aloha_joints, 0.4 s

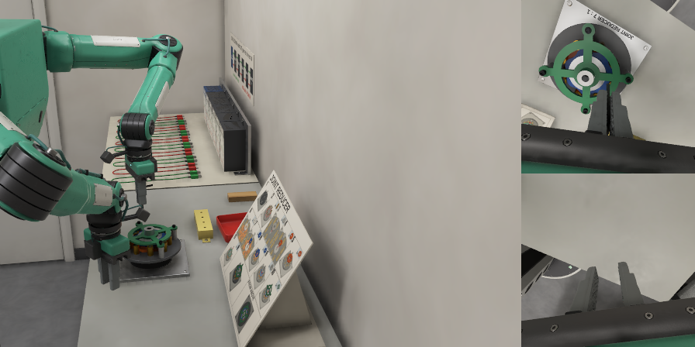R joints 81 54 -124 131 56 -64 43, 348 -239 120, -1 0 -100, 70 -72 -1, 26. L joints 85 30 -115 126 -110 71 -54, 382 86 177, -1 0 -100, -43 90 0, 5. Torso joints 811. Base. Camera 609 -1414 843, 6 93 -37, 100 -6 1
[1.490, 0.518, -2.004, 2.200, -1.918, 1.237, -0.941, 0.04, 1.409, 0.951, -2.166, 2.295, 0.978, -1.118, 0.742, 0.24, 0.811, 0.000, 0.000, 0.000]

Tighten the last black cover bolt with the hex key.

[1.394, 0.492, -1.877, 2.148, -1.926, 1.336, -0.056, 0.00, 1.408, 0.951, -2.166, 2.295, 0.978, -1.118, 0.742, 0.24, 0.812, 0.000, 0.000, 0.000]
